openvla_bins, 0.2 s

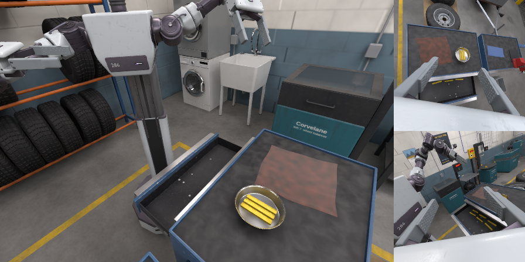R -355 -195 473, 95 -14 28, 31 59 -75, 104. L 178 -275 551, 26 96 -10, -85 18 -49, 91. Camera 768, -4 -82 -58

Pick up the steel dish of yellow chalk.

129 128 128 128 128 128 255 140 162 134 127 143 126 208
